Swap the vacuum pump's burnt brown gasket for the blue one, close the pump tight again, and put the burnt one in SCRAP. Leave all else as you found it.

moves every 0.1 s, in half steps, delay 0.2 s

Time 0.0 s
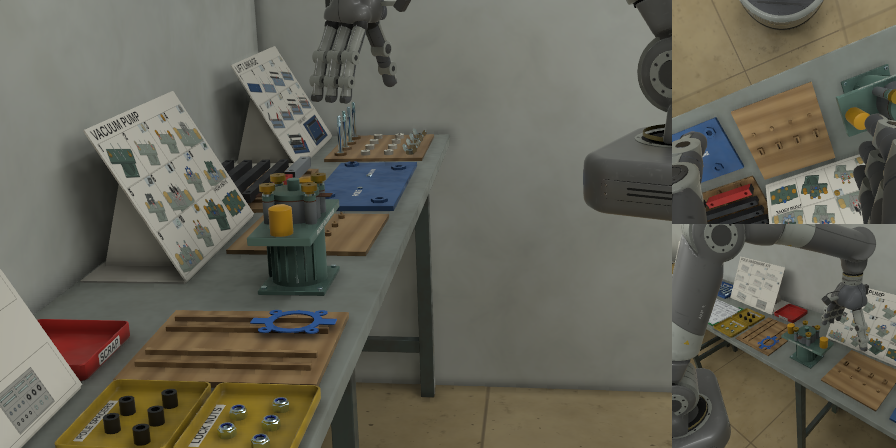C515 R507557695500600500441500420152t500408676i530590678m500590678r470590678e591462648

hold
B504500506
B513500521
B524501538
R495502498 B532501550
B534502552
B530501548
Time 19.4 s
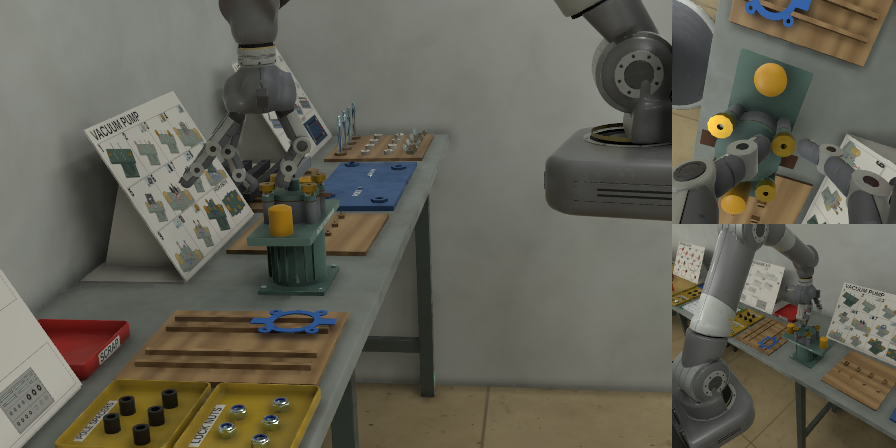C515 R467584637500600500400500503026t500474676i530622660m500524678r470619662e554469637

R501500502500602500500r500503497
R500500500500602500500r500503497
R500500500500600500500i500504496r500504497
R500502500500600500500
R503502501500602500500e501500484
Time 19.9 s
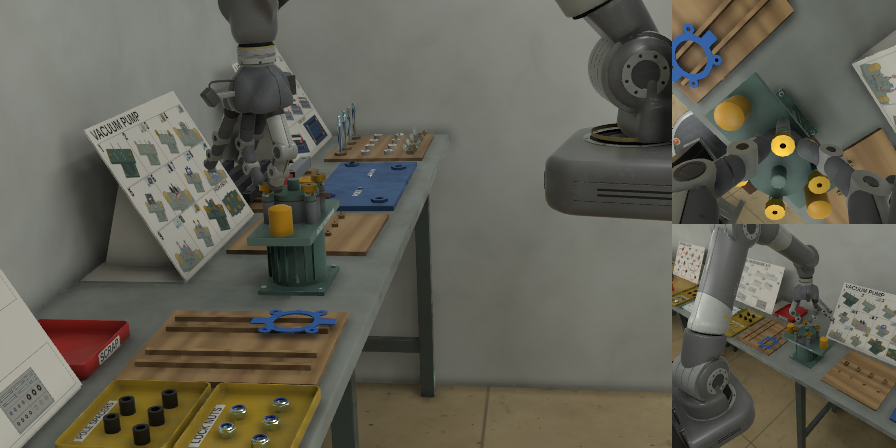C515 R467584637500600500448500586026t500474676i530622659m500524678r470616664e554468631

R503502501500602500500r500505496
R501500502502600499500r500505496
R502502499502600499500r500504496
R500502500501602502500
R500502500501604502500r500503497
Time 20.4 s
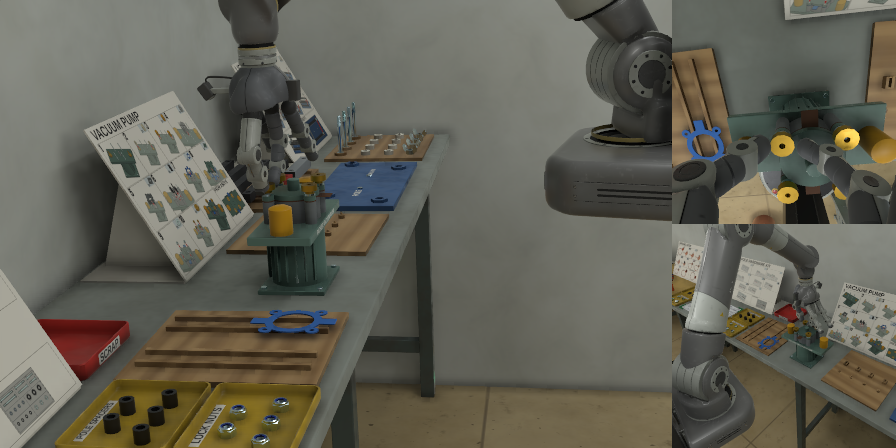C515 R467584637501600500543500590026t500474676i530622659m500524678r470623659e553469625

R502502499500604500500t500501500i500503498m500498500r500503497
R501504497500604500500t500505500m500495500
R500502500500606500500t500501500m500494500
R500500500500578500500t500499500m500494500
R500500500500534500500t500502499i500500501m500497498
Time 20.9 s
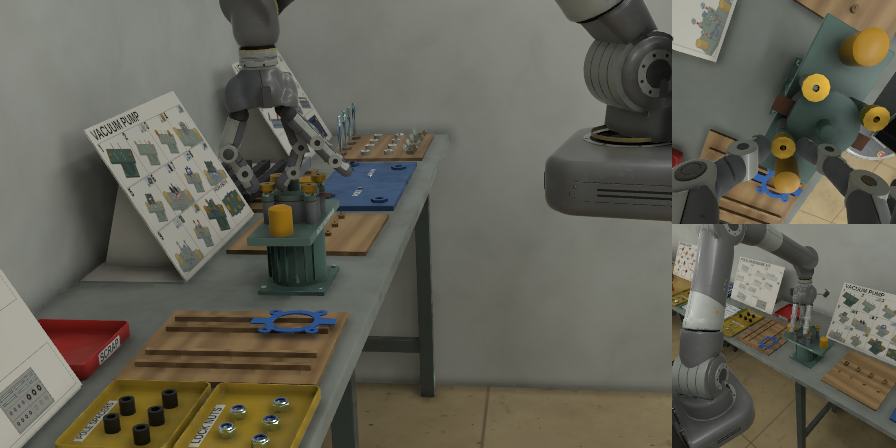C515 R467585637500600500599500510022t500475676i530624658m500521678r470621660e553470617

Rt500505498i500494505m500495497r500500499
R500500500i500493506r500498502
Rt500505499m500495498r500497502
R500498500500470500500i500499501r500499501
R500498500500426500500i500501499r500499500
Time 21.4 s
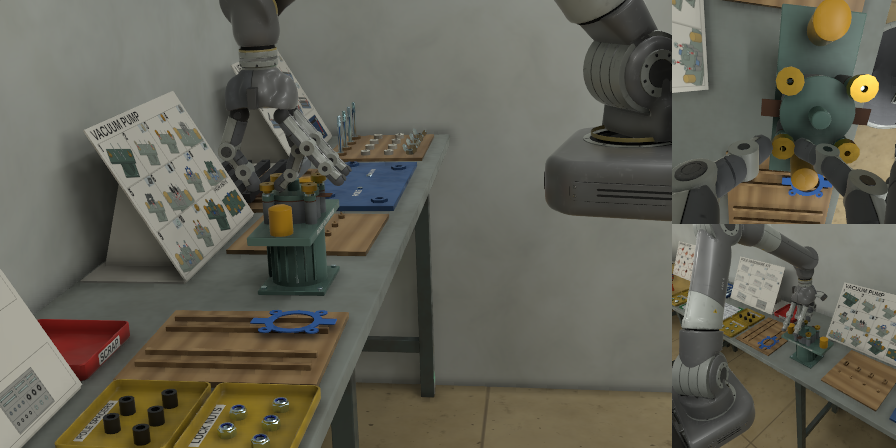C515 R467585637500600500599500485021t500476675i530616665m500520678r470617664e553471614

R501498502500398500500r500501499
R501498502500392500500
R500498500500394500500i500498502r500496503
R500500500500394500500i500496503
R500500500500394500500
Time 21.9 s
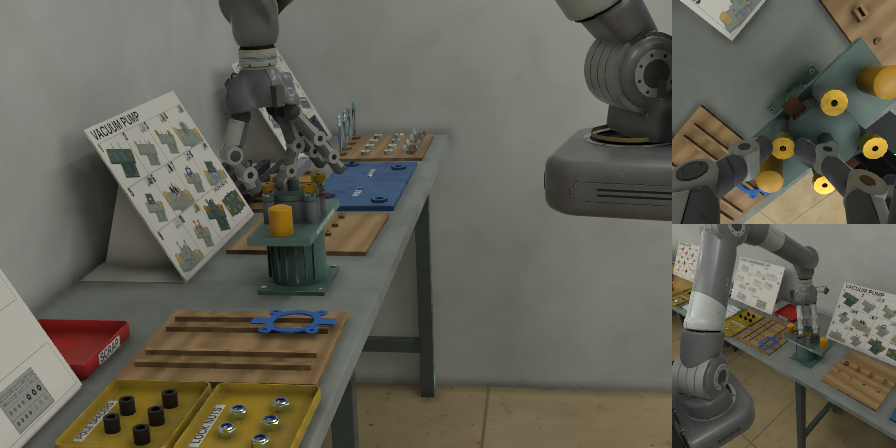C515 R467585637500600500580500560020t500476676i530616665m500520678r470615665e553470620

R501498502500396500500i500499500
R501498502500398500500i500499500m500494499
R500500500500398500500i500499501
R500500500500400500500i500496502
R500498500499400498500
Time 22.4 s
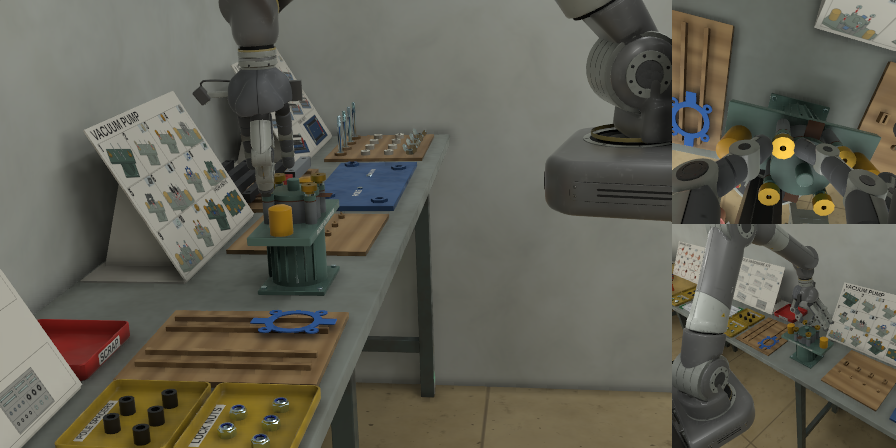C515 R467584637500600500490500600020t500476676i530612667m500520678r470611668e554469627

R500500500499398498500i500499500
R500500500500398500500i500499500m500494498
R500500500500398500500
R500500500500398500500
R500500500500398500500
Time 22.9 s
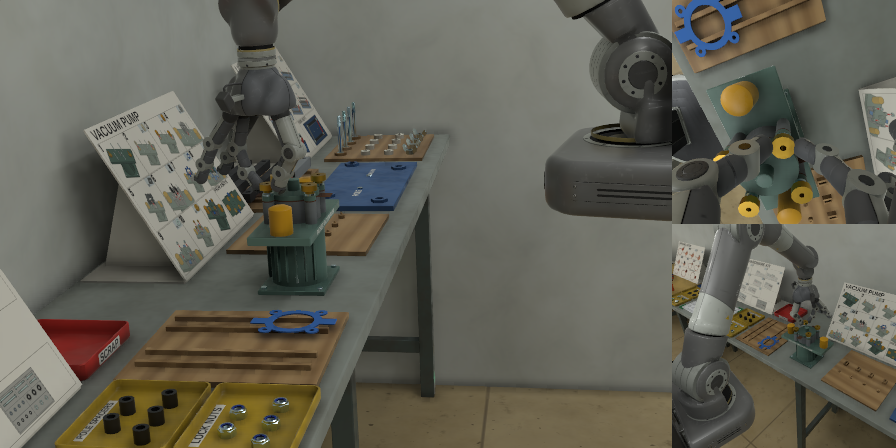C515 R467584637500600500412500547020t500476676i530608669m500520678r470611668e554469633

R500500500500400500500
R500500500499398498500
R500500500499398498500
R500500500500398500500
R502500499500398500500
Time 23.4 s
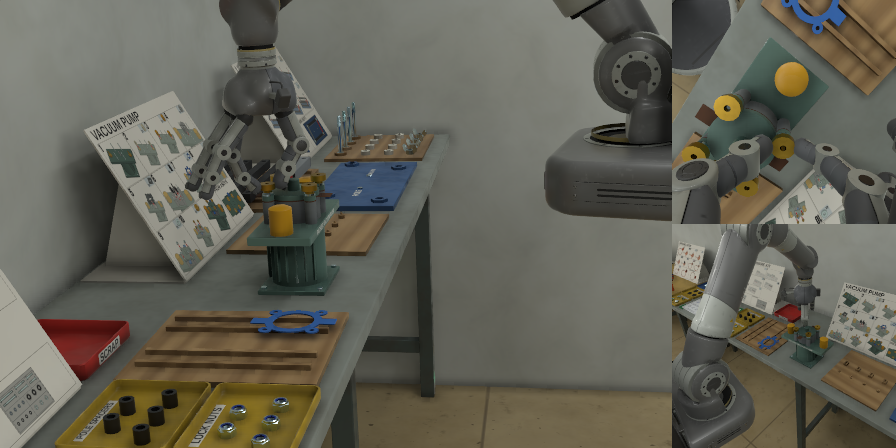C515 R467584637500600500413500451020t500476676i530607669m500520678r470611668e554469640

R502500499500400500500
R500500500500400500500
R500500500500398500500
R501500502500398500500
R501500502500398500500i500501500m500495498
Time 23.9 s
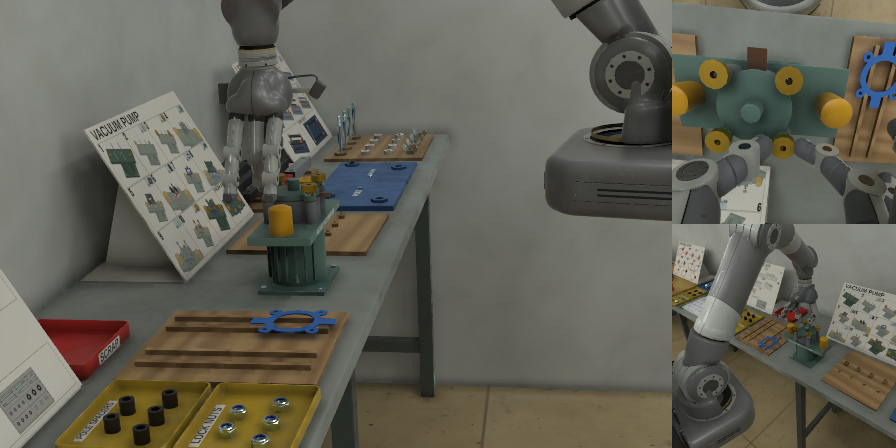C515 R467584637500600500493500400020t500476676i530607669m500520678r470611668e554470646

R502500499500398500500t500502499m500497499
R502500499500400500500t500499500i500499500m500499500
R500500500500422500500t500498500i500499500m500502500
R500500500500464500500t500497500m500503500
Rt500498500
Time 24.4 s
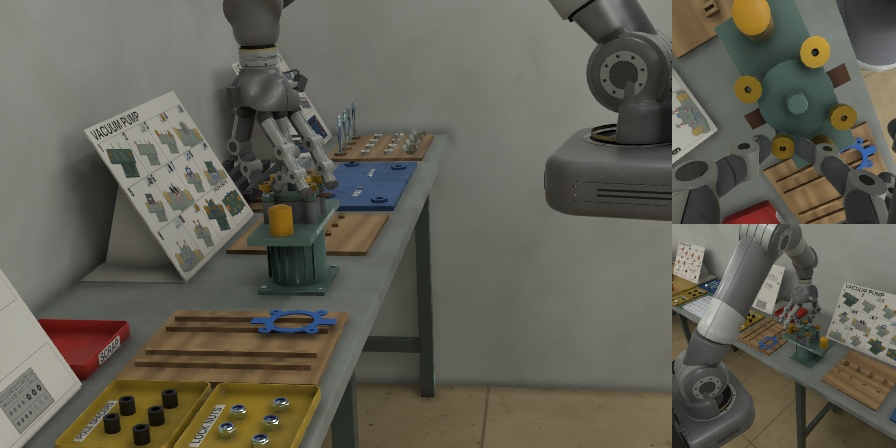C515 R467584637500600500578500438022t500475676i530607669m500520678r470611668e555472653

hold
Rt500501500i500507496m500502500r500505496
R500498500500524500500i500512492m500501500r500509493
R500498500500566500500i500513491r500511491
R500498500500594500500i500509493r500509493
R500498500500602500500i500507495r500506495
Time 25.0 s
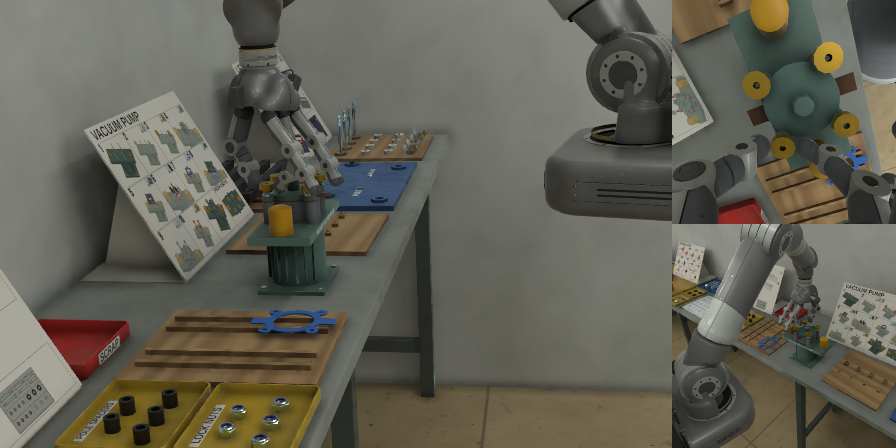C515 R467584637500600500579500439026t500474676i530613666m500524678r470615665e555472654

R500498500500602500500i500504497
R500498500500602500500
R498498501500602500500r500502498
R498496501500602500500
R500496500500600500500i500501499
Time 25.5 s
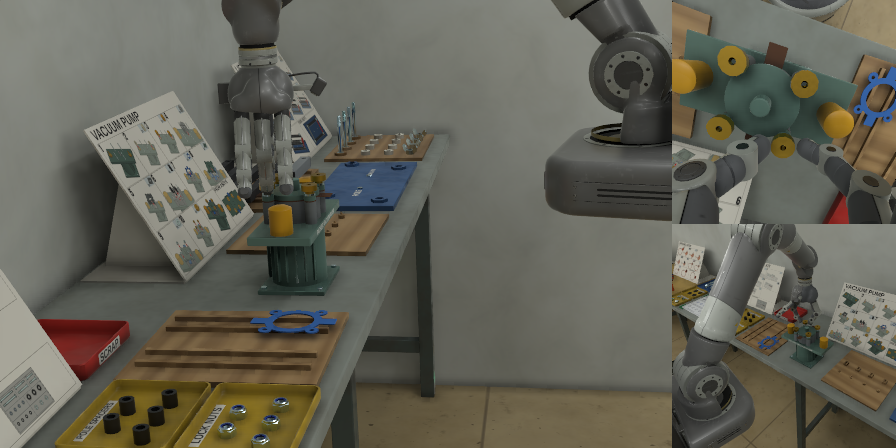C515 R467584637500600500495500400026t500474676i530624658m500524678r470622660e555470647

R500498500500600500500
R500500500500600500500r500504496
R500500500500602500500
R500498500500602500500
R499498503500602500500
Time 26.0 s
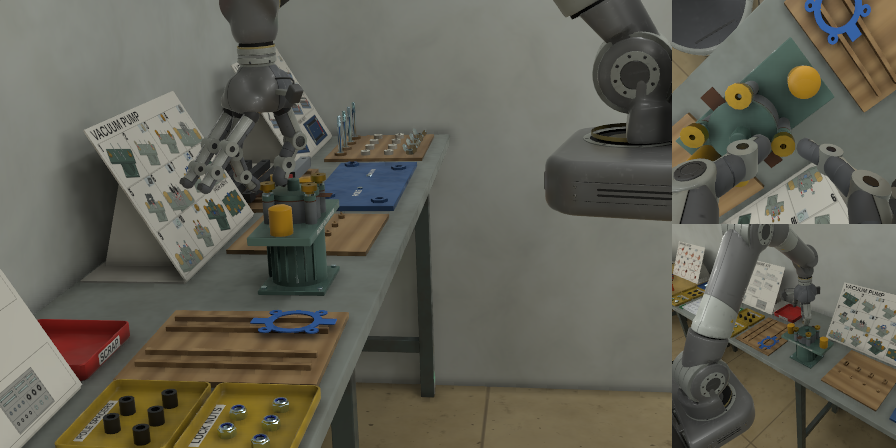C515 R467583637500600500414500449026t500474676i530625657m500524678r470622660e554469640

R501500502500600500500r500504496
R500500500500600500500
R500500500500602500500
R501500502501602502500
R501502502501602502500
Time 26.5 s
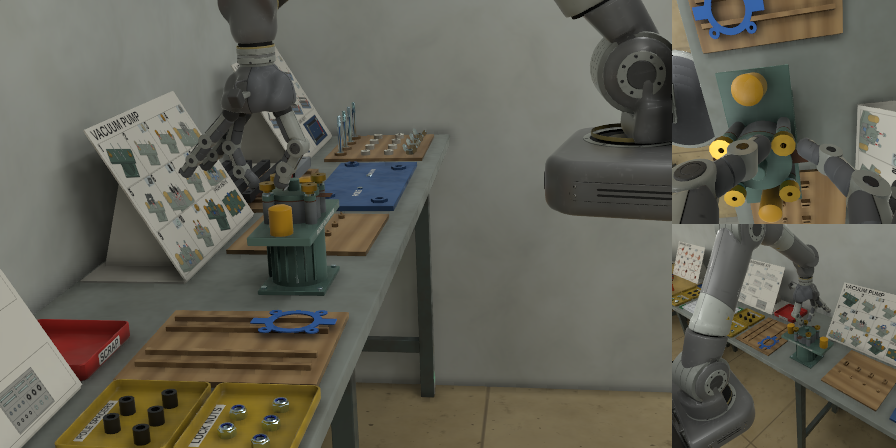C515 R467583637501600500411500545026t500474676i530625657m500524678r470622659e554469634

R502500499500600500500
R502502499500600500500
R500502500500602500500
R503502501500602500500e498500483
R503500501500602500500
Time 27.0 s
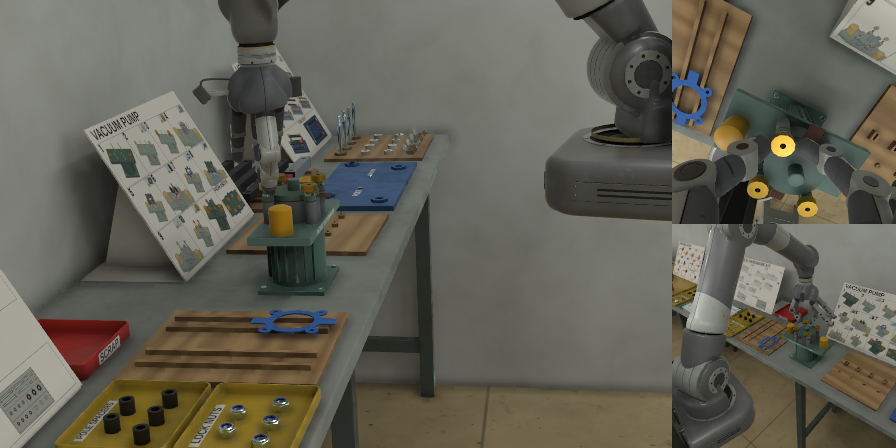C515 R467584637500600500489500599026t500474676i530625657m500524678r470622659e554468627

R501502502500600500500
R500502500500602500500
R499502498502604499500
R501502497502606499500t500506500m500494500r500503497
R502502499500606500500t500501500
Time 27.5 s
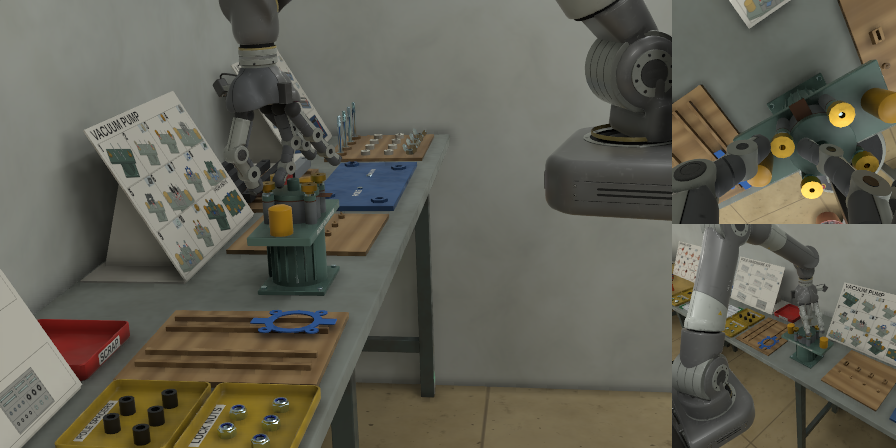C515 R467584637500600499578500563026t500474676i530625657m500524678r470622659e553469621

R501500502500588500500m500494500
R501500502502546499500t500503499m500497499r500503497
Rt500506498i500495504m500495497r500501499
R500500500500500500500i500493506r500498501
Ri500493506m500494498r500497502
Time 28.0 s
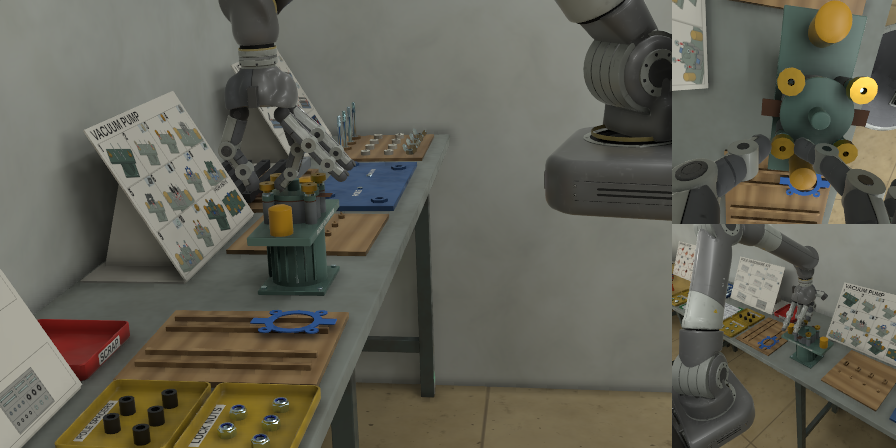C515 R467584637500600500599500485022t500475676i530625657m500520679r470621660e552471614

R502500499500482500500i500492506r500498502
R502500499500440500500i500492506
R500498500500406500500i500493505r500502498
R500498500500394500500i500494504r500501499
R500498500500392500500
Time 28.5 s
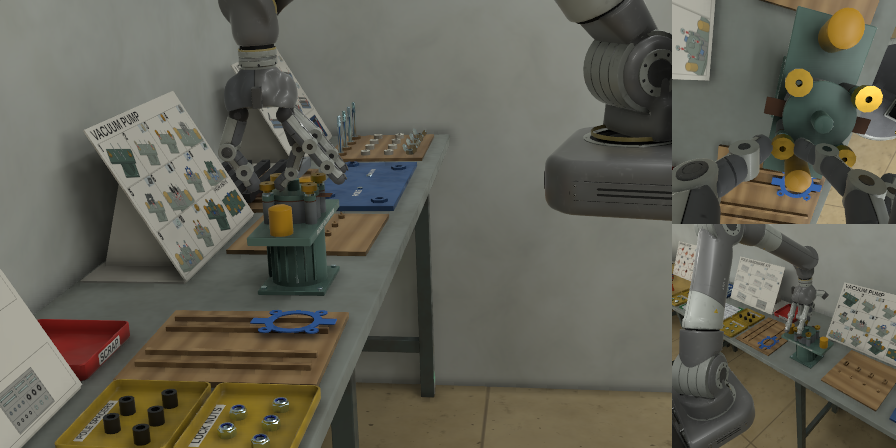C515 R467584637500600500600500506020t500476676i530614665m500519678r470614666e553470616

R500500500498396501500
R501500502498398501500
R501498502500398500500
R500500500500398500500
R500500500500398500500
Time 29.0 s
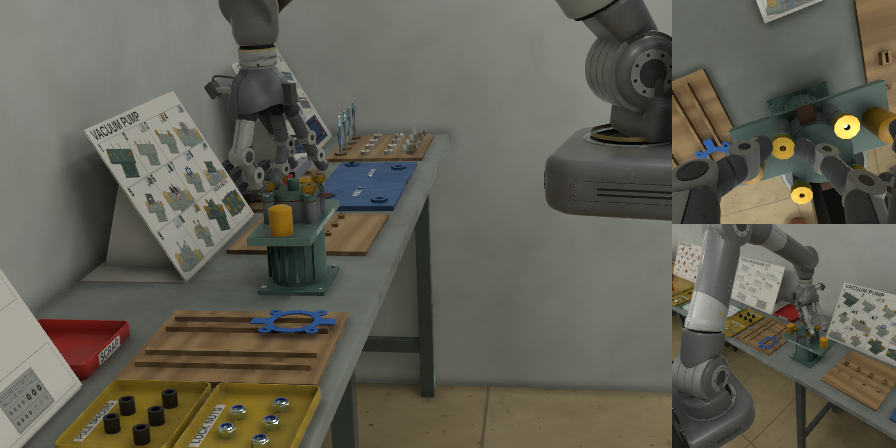C515 R467584637500600500547500588020t500476676i530609669m500520678r470612668e553469624

R500498500500398500500
R500498500499398498500
R500500500499398498500
R500500500500400500500
R500498500500400500500
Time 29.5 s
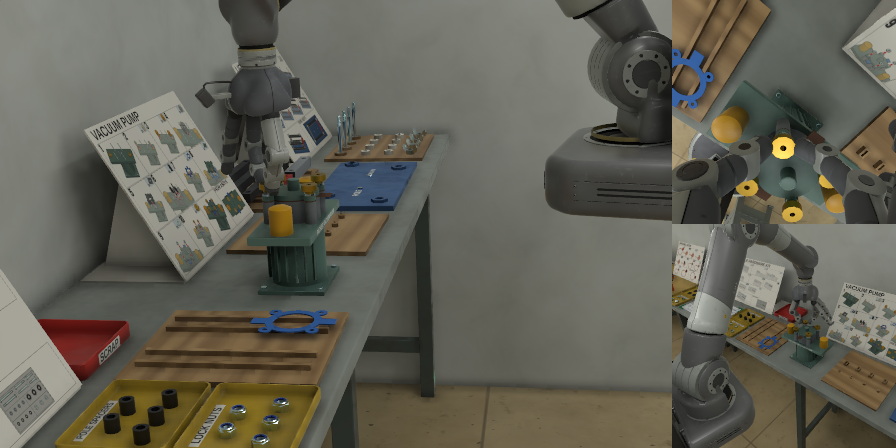C515 R467584637500600500451500587020t500476676i530609669m500520678r470612668e554468631

R500500500500398500500
R500500500500398500500
R500498500499398498500
R500500500499400498500
R500500500500398500500
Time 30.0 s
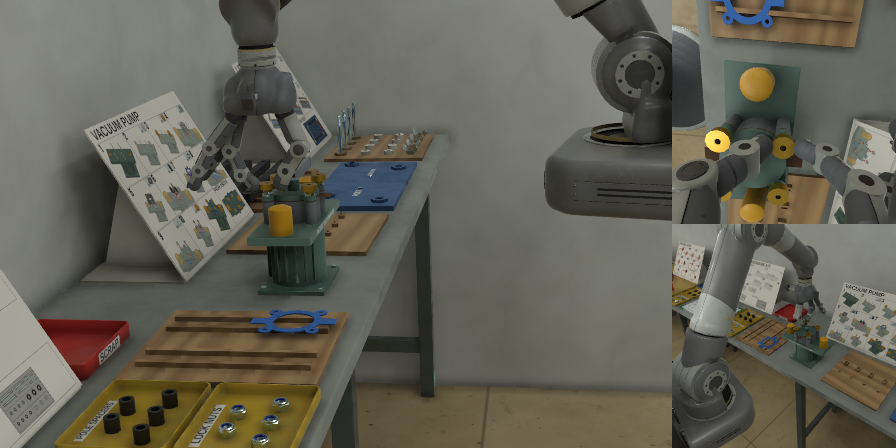C515 R467584637500600501400500506020t500476676i530609669m500520678r470612668e554469637

R502498499500398500500
R500500500500398500500
R500500500500398500500
R502498499500398500500
R502500499499400498500
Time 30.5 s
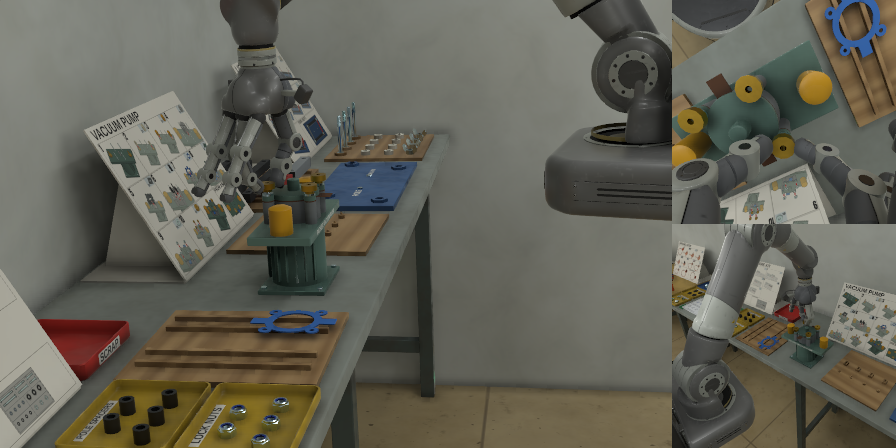C515 R467584637500600500440500420020t500476676i530609669m500520678r470612668e554469643

R500500500499398498500
R500500500500398500500
R503500501500398500500t500503500m500496499r500502498
R503500501500398500500t500501500m500499500r500501500
R500500500500408500500t500499500m500501500
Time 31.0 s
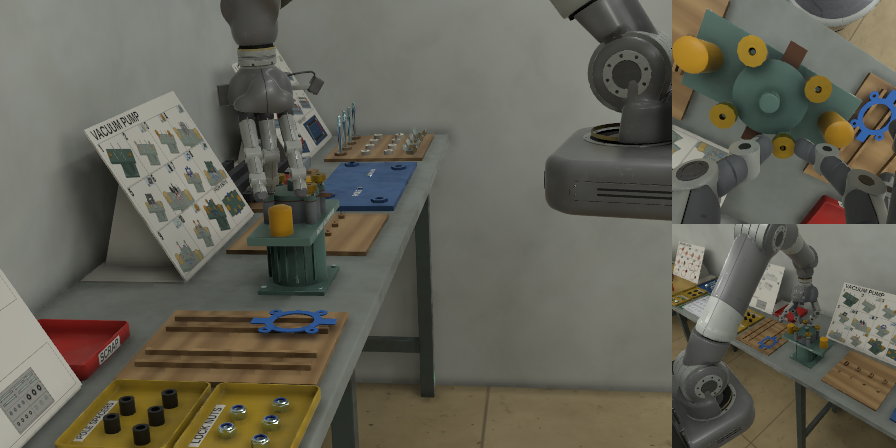C515 R467584637500600500535500406020t500476676i530609669m500520678r470612668e554471650

R500500500500448500500t500498500m500503500r500502499
R500500500500486500500t500497500
Rr500498501
Ri500501499m500502500r500501500
R500500500500510500500t500501500i500508494r500507495
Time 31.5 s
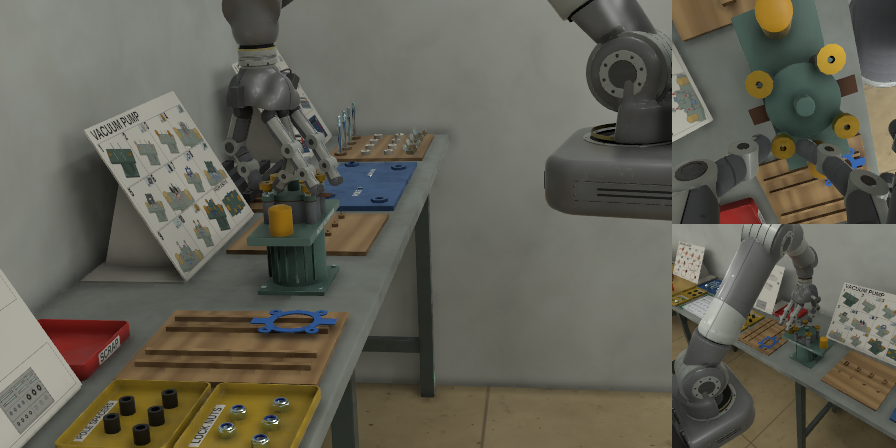C515 R467584637500600500584500445025t500474676i530609669m500522679r470612667e554472655

R500498500500548500500i500512491r500511492
R500498500500586500500i500511492r500510492
R499498498500600500500i500508494m500500499r500507494
R500498500500602500500i500505496
R500496500500602500500t500501499
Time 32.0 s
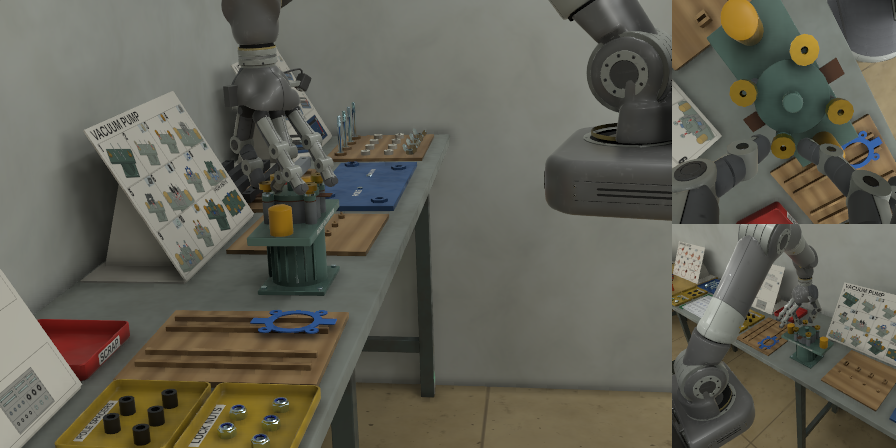C515 R467584637500600500559500419027t500474676i530619662m500524679r470620661e554471652

R500496500500602500500
R498498501500602500500i500501499r500501499
R498498501500602500500i500501499
R500498500500602500500
R500498500500602500500
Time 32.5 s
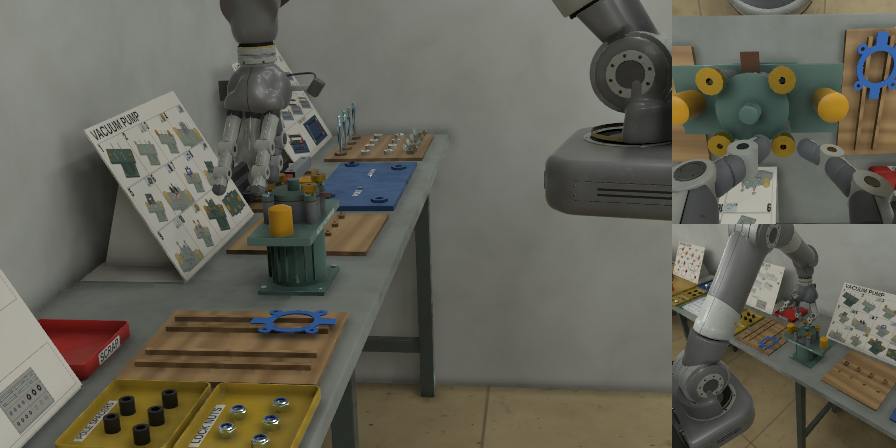C515 R467583637500600500464500407026t500475676i530623658m500524678r470624658e555470645

R501500502500600500500r500502498
R501500502500600500500
R500500500500602500500
R500498500500602500500r500503497e499500485
R500498500500600500500
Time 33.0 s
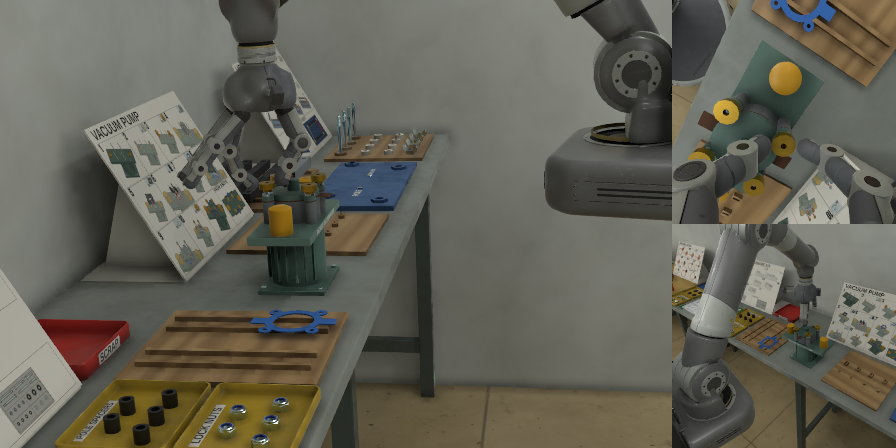C515 R467583637500600500402500479026t500475676i530624657m500524678r470623659e554469639

R501500502500600500500
R501500502500602500500
R500502500500602500500
R500502500500602500500
R502502499500602500500
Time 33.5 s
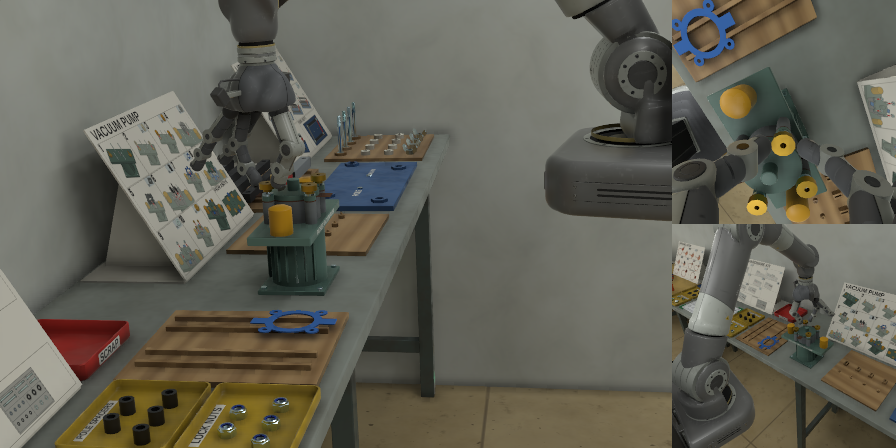C515 R467583637500600500429500571026t500475676i530624657m500524678r470622659e554468633

R503500501502602499500
R501500502502600499500
R500502500500600500500
R500502500500602500500
R501502502501602502500
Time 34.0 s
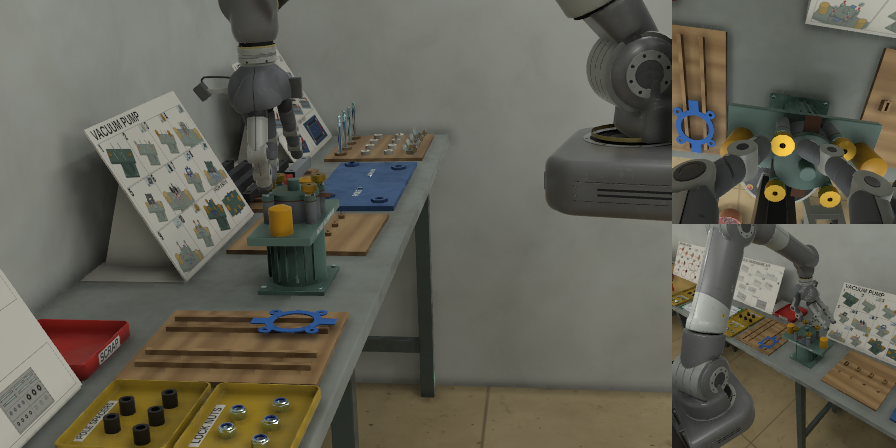C515 R467583637500600500521500598026t500475676i530624657m500524678r470622659e554469626

R502502499501602502500
R502502499500606500500t500503500m500497500r500502498
R500502500501606497500t500499500m500496500
R500502500502600499500
R502500499500566500500t500499500m500496500r500503497
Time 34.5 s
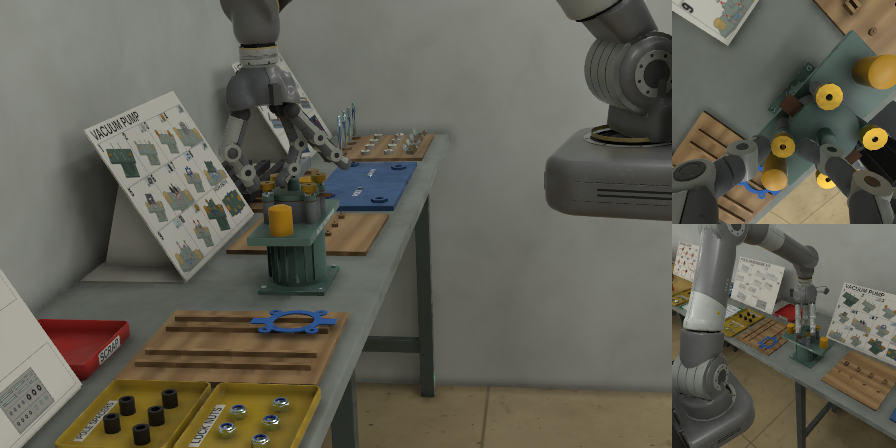C515 R467584637500600500594501534026t500474676i530624657m500523678r470622659e553469619

Rt500501500m500499500
R500500500500502500500t500504499i500497503m500496498r500501499
Ri500494505r500499501
R500500500500494500500t500504499i500493506m500496498r500497502
R501500502500458500500i500492506m500496499r500497502
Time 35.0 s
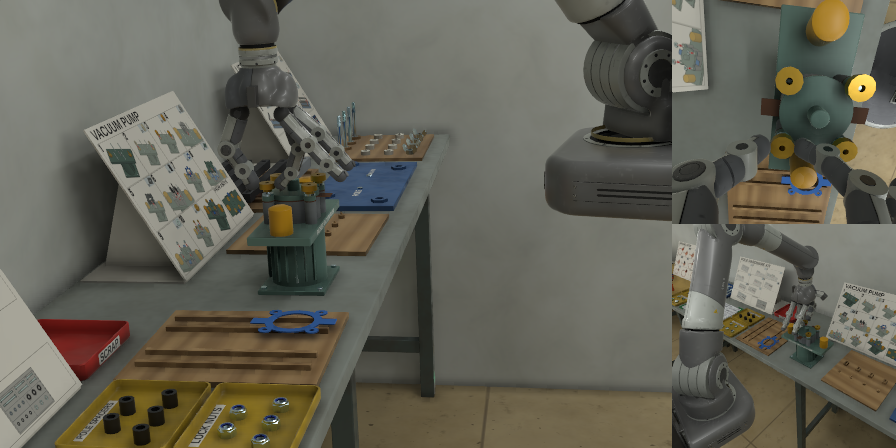C515 R467584637500600500599500485022t500474676i530624657m500520678r470621661e553470615

R501500502500414500500i500492506r500497502
R500500500500396500500i500492506r500494504
R498498501500394500500i500494504r500493505
R498498501500394500500
R500500500500396500500i500497501r500495503
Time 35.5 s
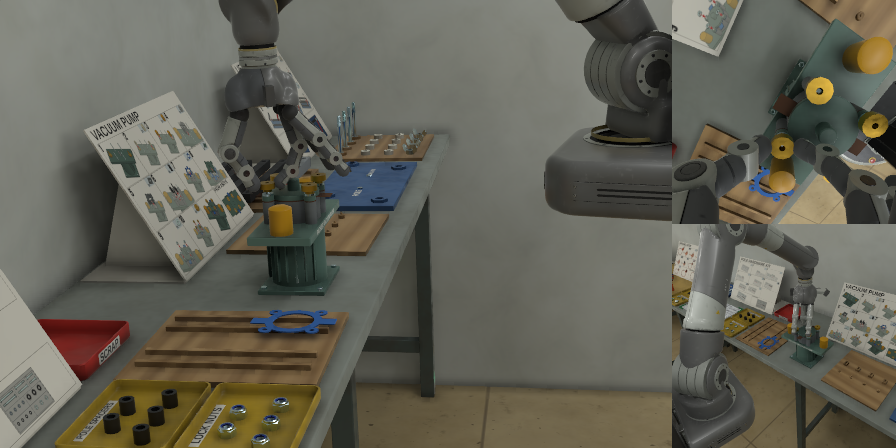C515 R467584637500600500592500538021t500475676i530612666m500519677r470615664e553470619

R500500500500398500500
R500498500498398501500
R498498501498398501500
R500500500500400500500
R500500500500400500500
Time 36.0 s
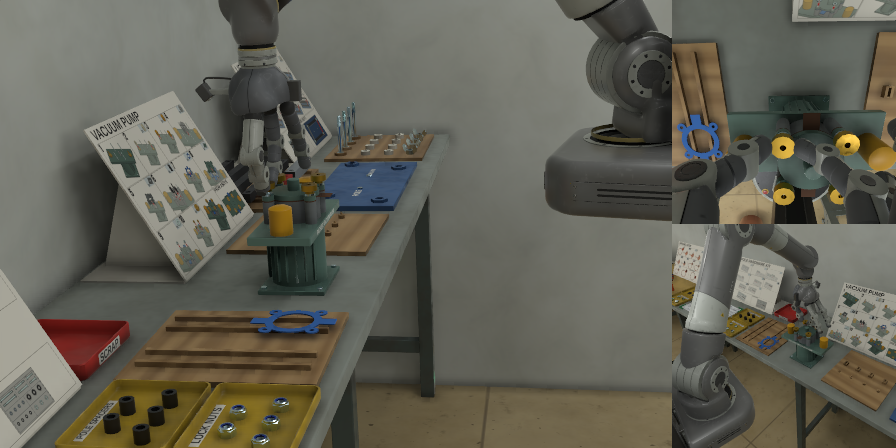C515 R467584637500600500516500599021t500476675i530607669m500520677r470608669e554469626

R500500500500398500500
R500500500500398500500
R500500500499398498500
R500500500499398498500
R500500500500398500500
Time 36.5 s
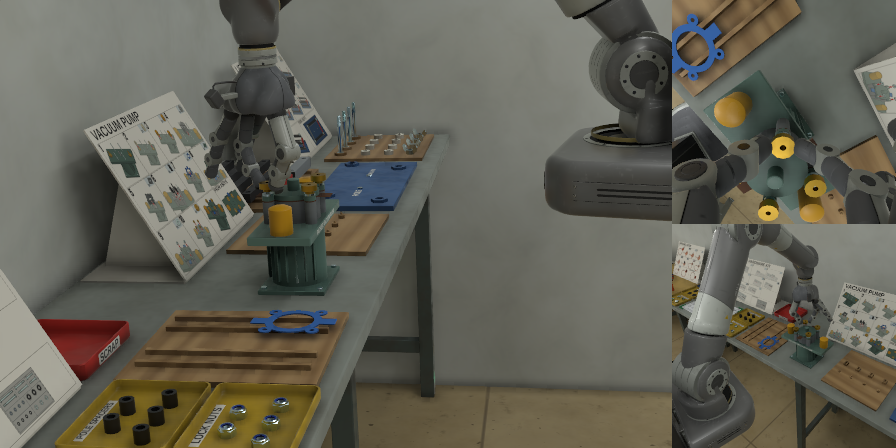C515 R467584637499600500427499568021t500476675i530607669m500520678r470608669e554468633

R500498500500398500500
R500500500500398500500
R502500499500398500500
R502498499500400500500
R502500499500400500500
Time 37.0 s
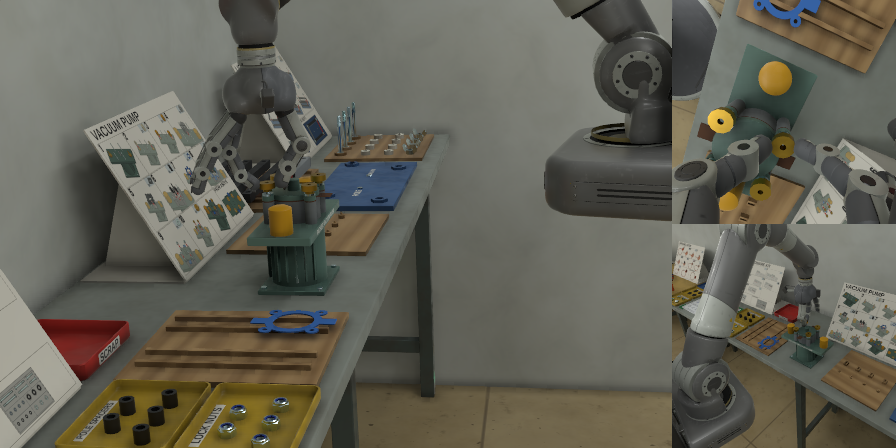C515 R467584637500600500403500475021t500476675i530607669m500520678r470608669e554469639

R500500500500398500500
R500500500500398500500
R502500499500398500500
R502500499500398500500
R500500500500400500500
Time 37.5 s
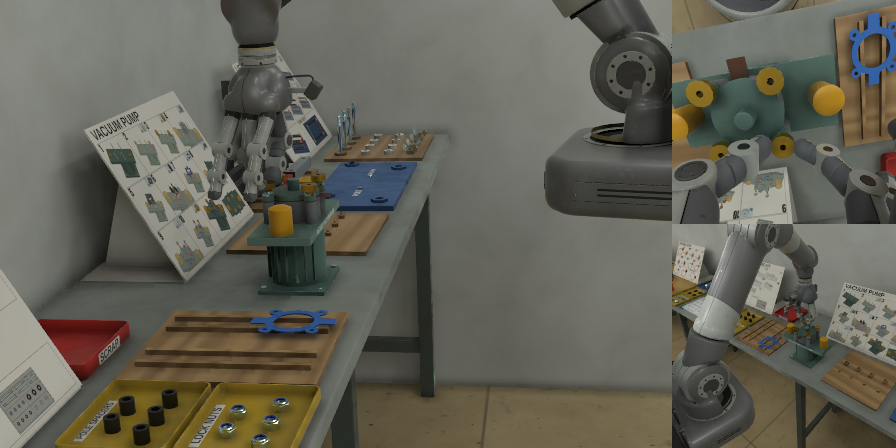C515 R467584637500600500468500405021t500476675i530608669m500520678r470608669e555470646

R501500502500398500500e498510532
R501500502502398499500
R501498502500400500500
R502494499500430500500
R501486502500472500500
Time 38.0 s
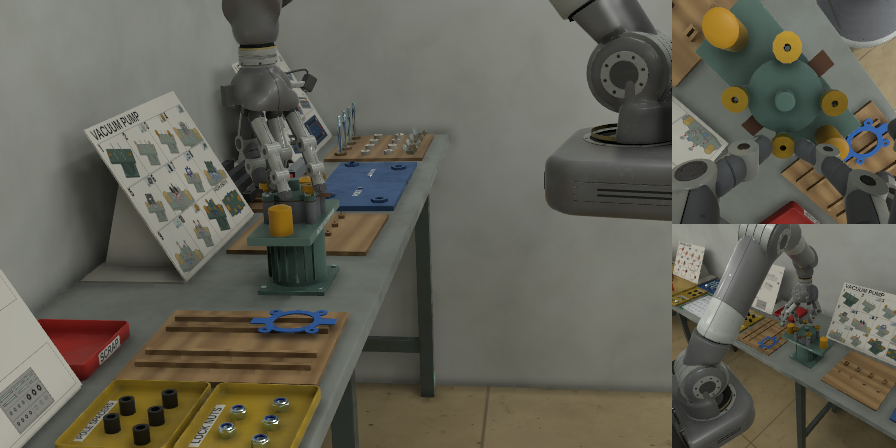C515 R467584637500600500562500422021t500476675i530608669m500520678r470608669e555472653

R500476500
R500466500
R500472500
hold
hold
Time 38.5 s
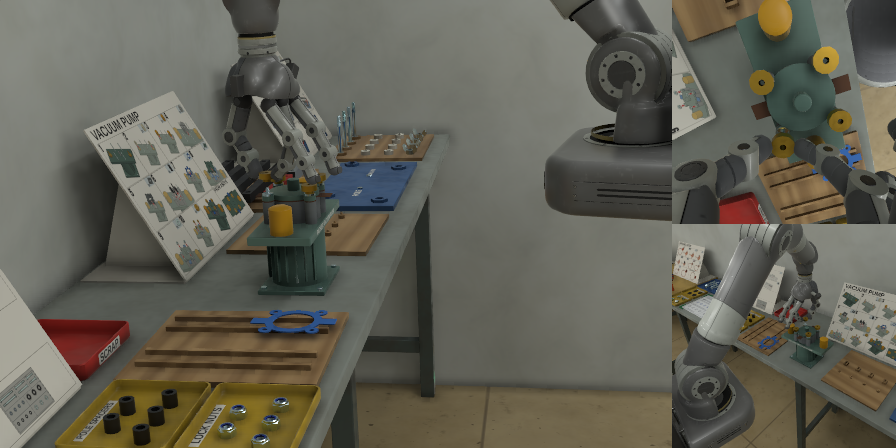C515 R467579637500600500584500445021t500476675i530608669m500520678r470608669e556471655

R500500500
R500498500500502500500
R503498519500524500500
R502496546500554500500
R505494569500580500500
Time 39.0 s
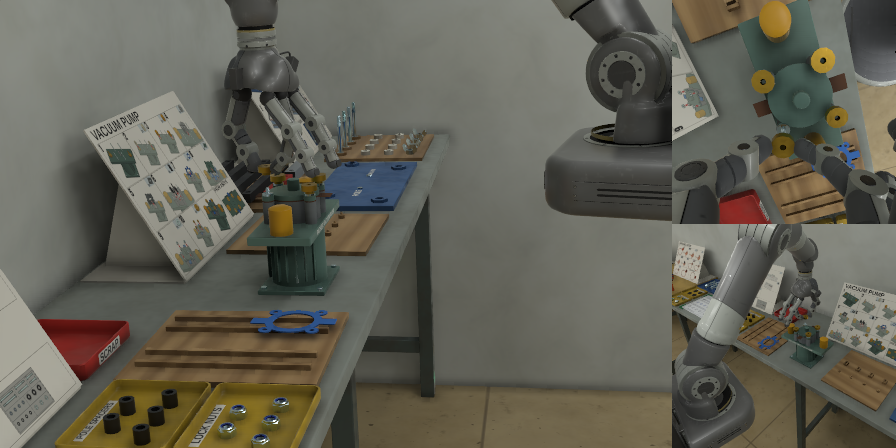C515 R467577637500600500583500445021t500476675i530608669m500520678r470608669e557471655

R505492584500596500500
R506492590500604500500
R506494590500606500500
R513506587500606500500
R522518581500606500500
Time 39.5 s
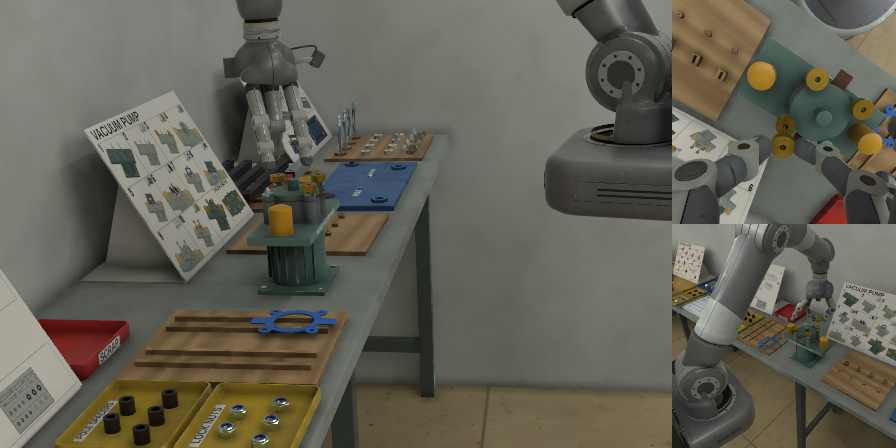C515 R468576656500600500520500402021t500476675i530608669m500520678r470608669e560469655

R532534575502606499500
R543552570502606499500
R551568564500606500500
R560580560500608500500
R563584556500606500500
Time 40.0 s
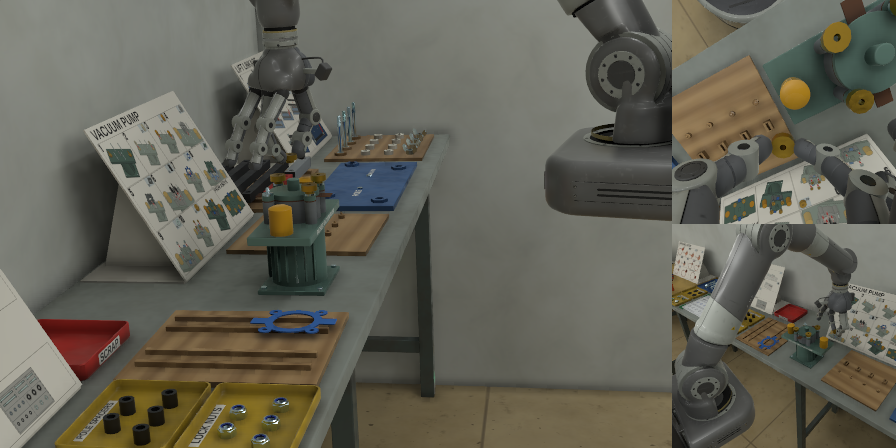C515 R475583678500600500426500433021t500476675i530608669m500520678r470608669e561469657

R565584555503606501500
R563582556503604501500
R561580552500600500500
R550570543500578500500
R531554527501548502500
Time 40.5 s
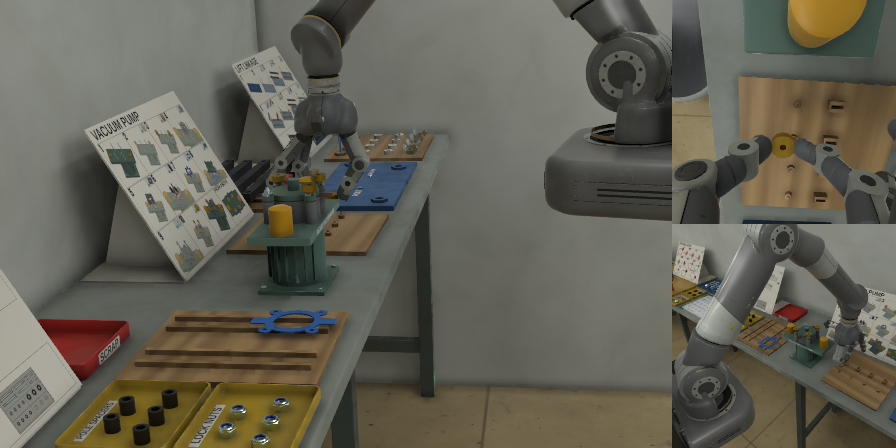C515 R493606694500600500405500531021t500476675i530608669m500520678r470608669e558472660

R514542511503524501500
R505538502
R500526500500500500500t500501500m500498500
R500510500t500499500m500501500
Rt500498500m500502500
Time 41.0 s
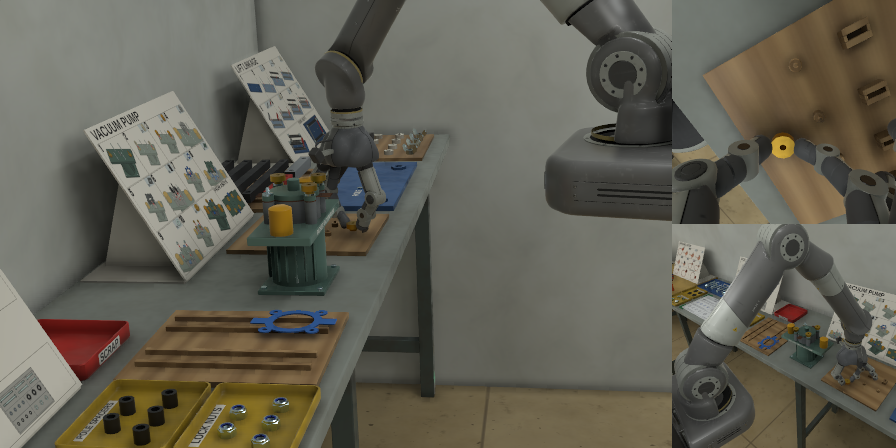C515 R500622701500600500427500568021t500476675i530608669m500520678r470608669e553477664

Rt500497500m500503500
Rt500496500m500503500
hold
hold
Rt500498500m500501500
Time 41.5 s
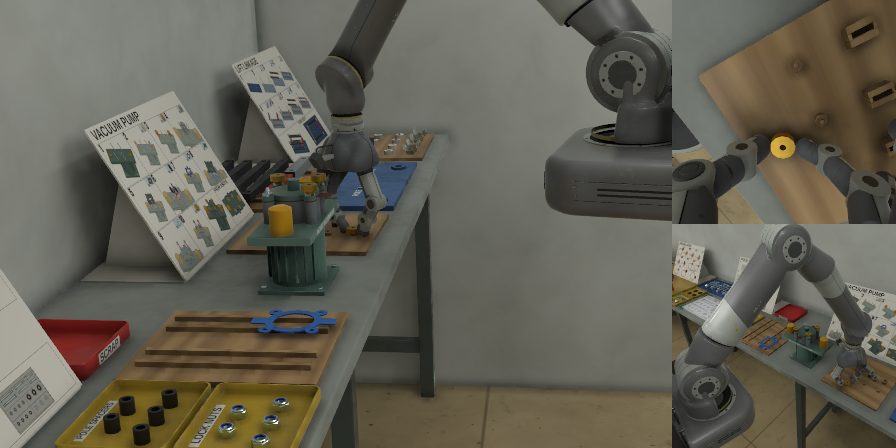C515 R500623701500600500427500568026t500473675i530608669m500523678r470608669e552478664

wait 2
R501476497500504500500t500501500
R500450491500516500500t500501500
R497436470500548500500i500508495m500502500r500508495
R494434447500580500500i500512492r500512492
R492436437500592500500i500513491r500513490
